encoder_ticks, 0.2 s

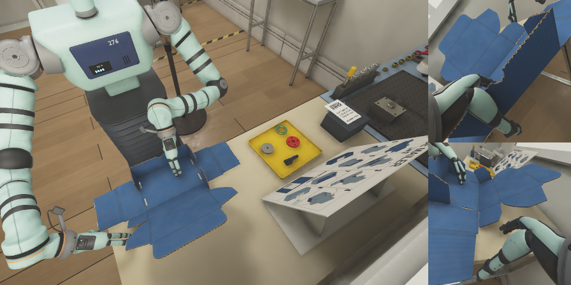R joints 50 37 -20 64 109 -93 -9, 578 -214 803, -25 18 -95, 59 81 0, 81, tips 13 -10 103, 18 88 105, 3 90 105. L joints 42 29 -53 120 47 -113 100, 433 47 794, 1 1 -100, -99 13 -1, 81, tips 14 6 103, 18 -89 104, 3 -90 105. Torso joints 208. Base. Camera 859 9 1463, -52 26 -81, 49 87 -4
2622,2471,1819,2772,3288,995,1942,81,13,-10,103,18,88,105,3,90,105,2526,2378,1442,3408,2587,759,3183,81,14,6,103,18,-89,104,3,-90,105,208,0,0,2048

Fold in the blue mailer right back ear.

2611,2463,1817,2835,3270,991,1988,81,13,-10,104,18,90,104,3,90,105,2527,2377,1447,3393,2612,763,3176,68,14,6,103,18,-89,104,3,-81,108,207,0,0,2048
